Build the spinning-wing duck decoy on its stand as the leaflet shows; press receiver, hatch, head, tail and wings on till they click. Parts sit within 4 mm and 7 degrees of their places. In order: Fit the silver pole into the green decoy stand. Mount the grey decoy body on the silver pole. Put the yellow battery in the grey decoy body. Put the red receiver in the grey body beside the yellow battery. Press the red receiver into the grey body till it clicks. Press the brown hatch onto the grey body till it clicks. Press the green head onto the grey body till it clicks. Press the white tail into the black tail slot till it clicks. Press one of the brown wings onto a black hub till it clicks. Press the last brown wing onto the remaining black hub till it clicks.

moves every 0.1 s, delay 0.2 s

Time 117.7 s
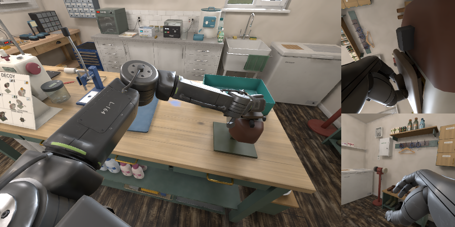C543 R641600278529561574588452506034t512516604i520562605m505562605r492533555l482532550e587615178 L582591360522553582403506522002t515471604i514450606m506462553r491464547l482465543e478548328 E527542

Lt500492497i501514495
Lt499493498i502511496
hold
hold
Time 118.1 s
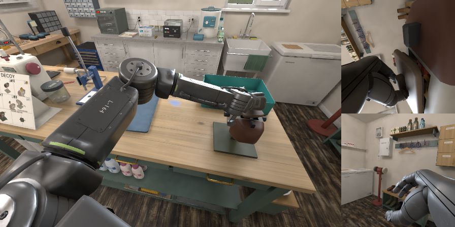C543 R641600277529561574588452506034t512516604i520562605m505562605r492533555l482532550e587615177 L582589360522554581403507522003t515472604i513451606m506462553r491464547l482465543e478546328 E527542

Lt500490497i502509497
L499499499
hold
L498499499
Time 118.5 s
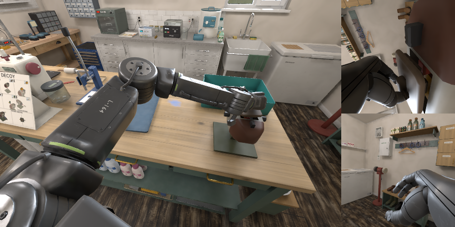C543 R641600277529561574588452506034t512516604i520562605m505562605r492533555l482532550e587615177 L582589360522554581403507522004t514474604i514452605m506462553r491464547l482465543e478546328 E527542

L497499499
hold
hold
hold
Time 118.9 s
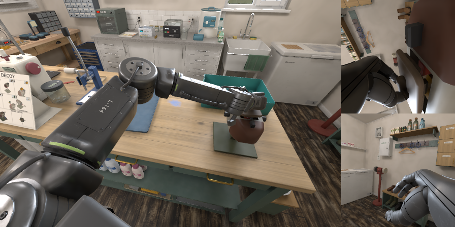C543 R641600277529561574588452506034t512516604i520562605m505562605r492533555l482532550e587615177 L582589360522554581403507522004t514473604i514451605m506462553r491464547l482465543e478546328 E527542

hold
L499498499501500502500
L500498499503500505500
L500497499504500508500
L501497500505500510500
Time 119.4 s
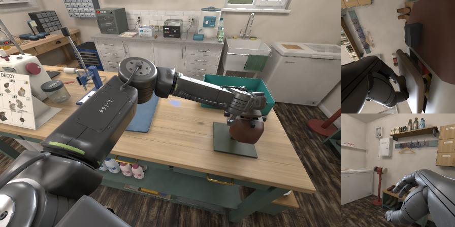C543 R641600277529561574588452506034t512516604i520562605m505562605r492533555l482532550e587615177 L582589360521553582403505522004t514473604i514451605m506462553r491464547l482465543e478545328 E527542

L501496500506501511500
L501496499506501511500
L500497500505501510500
L500500499504500507500
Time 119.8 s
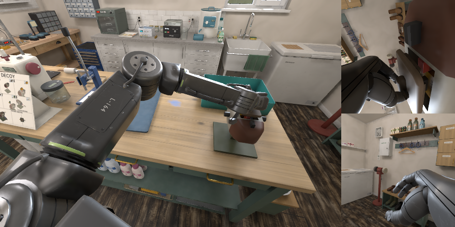C543 R641600277529561574588452506034t512516604i520562605m505562605r492533555l482532550e587615177 L583588360516550585403493522004t514473604i514451605m506462553r491464547l482465543e482541326 E527542

L499503499
L499505499
L498506499
L499506498
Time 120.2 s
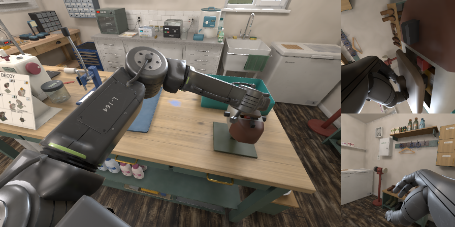C543 R641600277529561574588452506034t512516604i520562605m505562605r492533555l482532550e587615177 L583589360513548587404486522004t514473604i514451605m506462553r491464547l482465543e484539324 E527542

L499505497499500499500
L500503496498500498500
L499502497496500496500
L497502499494500493500
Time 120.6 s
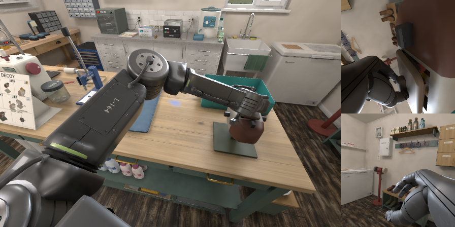C543 R641600277529561574588452506034t512516604i520562605m505562605r492533555l482532550e587615177 L583591359513549586403487522004t514473604i514451605m506462553r491464547l482465543e485541324 E527542

L496503501494500492500e492508505
L495504502494500493500
L496503502496500495500
L497502500497500497500
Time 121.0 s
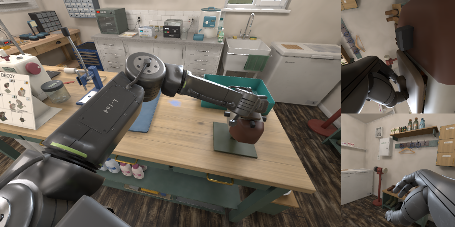C543 R641600277529561574588452506034t512516604i520562605m505562605r492533555l482532550e587615177 L583592359516553583403495523004t514473604i514451605m506462553r491464547l482465543e482543326 E527542

hold
L498500499t499490497
hold
hold
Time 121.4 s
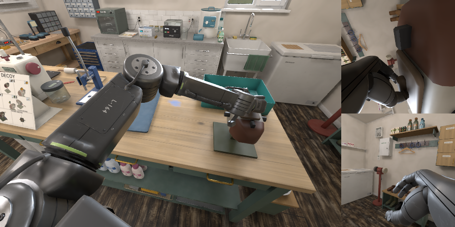C543 R641600277529561574588452506034t512516604i520562605m505562605r492533555l482532550e587615177 L583593359518555582403498523004t514473604i514451605m506462553r491464547l482465543e481544326 E527542

hold
hold
L498500500
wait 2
L498501500t500483494i502516494m500500501l500500501
L498503500t502474489i504524488r500500501
L498505500t503473488i505526487
L498507500t503471486i506529484r500500499
L498508500t504466482i507533479m500500499r500500499l500500499
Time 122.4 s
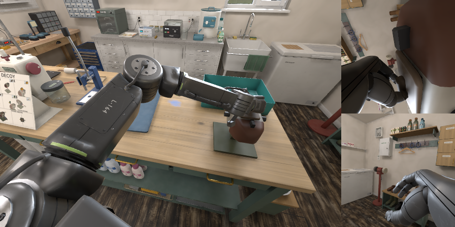C543 R641600277529561574588452506034t512516604i520562605m505562605r492533555l482532550e587616178 L583593360518555582403498523003t513472604i513452605m506462553r491464548l481465544e481544327 E527542

L499510501t506462477i509537474
L499512501t507459472i510540468
L499514501t508456467i512543462
L499516501t509454462i513545456
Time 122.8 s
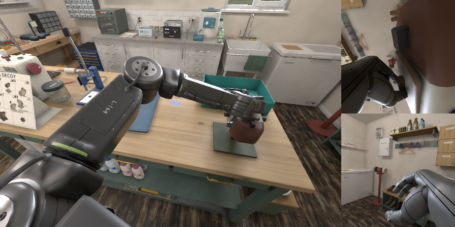C543 R641600278529561574588452506034t512516604i520562605m505562605r492533555l482532550e587616179 L583593360519554582403499523002t513471604i513451606m506462553r491464547l481465543e482546328 E527542

L499517501
L499517501t510459465i514550456
R501501502 L500500501499500501500t510462466i514552457
L501500501
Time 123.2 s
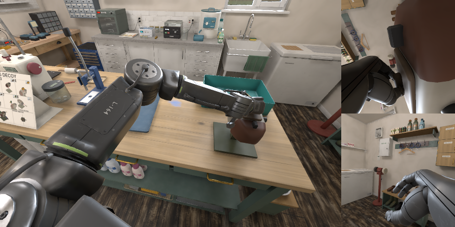C543 R642600278529561574587452506034t512516604i520562605m505562605r492533555l482532550e588616179 L583594361520553582403500523000t511462601i512443605m506462553r491464547l481465543e482547328 E527542

hold
hold
hold
hold
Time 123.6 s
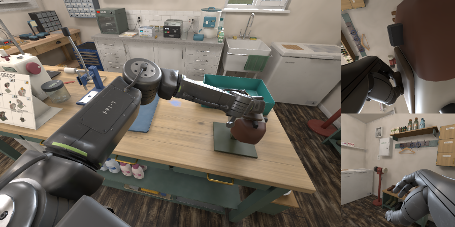C543 R641600278529561573588452506034t512516604i520562605m505562605r492533555l482532550e587616178 L583593360520554582403500523000t512462601i512442604m506462553r491464547l481465543e480546327 E527542

L499499499500500500500
hold
hold
hold
L499499499500500500500t509464468
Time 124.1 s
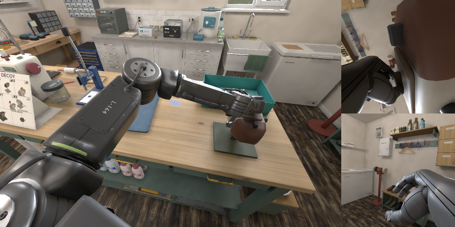C543 R641600277529561574588452506034t512516604i520562605m505562605r492533555l482532550e587616177 L582594360520554582403500524000t512462600i512442605m506462553r491464547l481465543e480546327 E527542

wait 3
Lt507470478i511547472
Lt502488495i504524493
Lt500501500i500499500
Li500497500
Lt500498498i499495499
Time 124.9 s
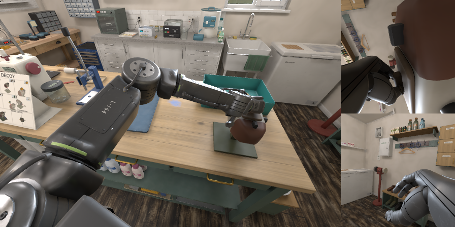C543 R641600277529561574588452506034t512516604i520562605m505562605r492533555l482532550e587616177 L582593360520554581403500524000t512465602i513445605m506462553r491464547l481465543e480546327 E527542

Lt500500499i500497500
Lt500502499i500496500
Li500498500
Lt500502500i499500500
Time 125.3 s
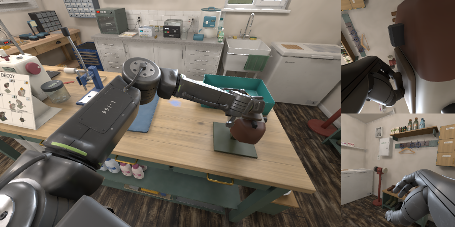C543 R641600277529561574588452506034t512516604i520562605m505562605r492533555l482532550e587616177 L582593360520554581403500524003t512466601i512440605m506462553r491464547l481465543e480546327 E527542

L498496497500499501500i500502500
L498492495500499502500t501509504i501503501m500501510r500502509l501502507
L498483491t501513504m500501507r500502506l501502505
L497474486t501510502
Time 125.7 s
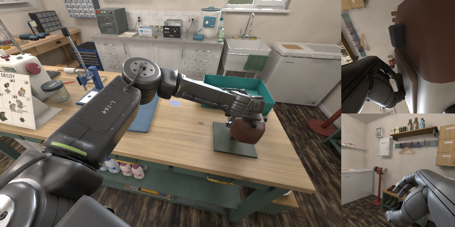C543 R641600277529561574588452506034t512516604i520562605m505562605r492533555l482532550e587616177 L582593360519554582403500523006t512469601i512439605m506462553r491464547l481465543e480545327 E527542

L495462480i500501500m500500502r500500502l500500501
L493455477l500500501
L494463481
L495477488m500500502r500500501l501500501
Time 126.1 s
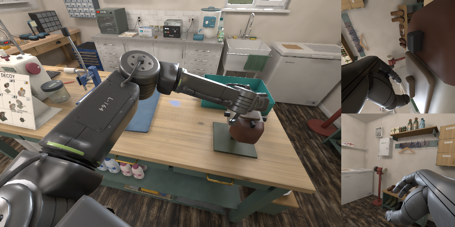C543 R641600277529561574588452506034t512516604i520562605m505562605r492533555l482532550e587616177 L582585355518555582403498523015t513480604i513441606m506463560r491466554l482467548e479538326 E527542

Lr500500501l501500501
L498496498
Ll500500501
hold
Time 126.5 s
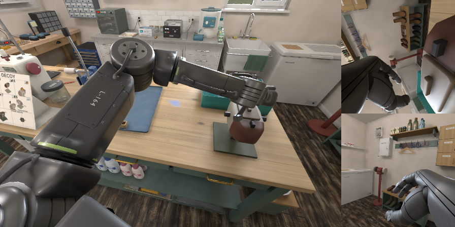C543 R641600278529561574588452506034t512516604i520562605m505562605r492533555l482532550e587616178 L581578352518555582403498523015t513480604i513441606m506464562r492466555l482467549e478534326 E527542

hold
hold
Li500499500
Lt500507502i501491502m499499510
Lt500518502i503481501m498488529
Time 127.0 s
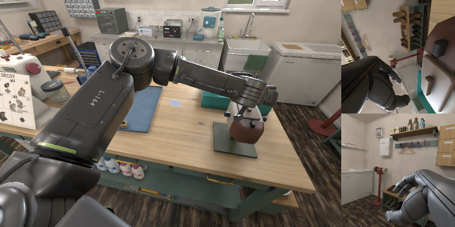C543 R641600277529561574588452506034t512516604i520562605m505562605r492533555l482532550e587616177 L581578351518555582403498523015t513480604i513441606m506464562r492466556l482467550e478534326 E527542

Lt500526500i505478500m498467540
Lt500523497i505479497m500451531
Lt500515497i505487497m501461514
Li503494498m502475502
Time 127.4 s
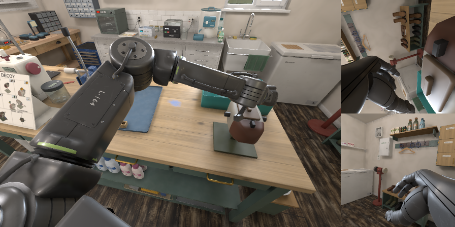C543 R641600277529561574588452506034t512516604i520562605m505562605r492533555l482532550e587616177 L581578351518555582403498523065t512504605i517417606m503435603r492466556l482467550e478534325 E527542

hold
hold
hold
L473504508498495501500t500495501i500504500m500506500e483497504
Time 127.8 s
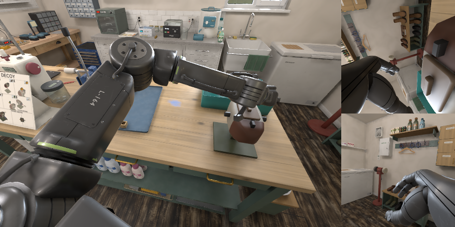C543 R641600277529561574588452506034t512516604i520562605m505562605r492533555l482532550e587616177 L581578351518555582403498523081t512511603i520414605m505411605r492466556l482467550e478534325 E527542

L448509515497490502500t500489501i500509500m500512500e464497508
L426514522495485502500t500492501m500512500e447499511
L416516524495483502500t500494501m500505500e440502510
L413516525494482501500t500496500m500503500e438504507
L413517524495481501500t500492501m500503500e437505503
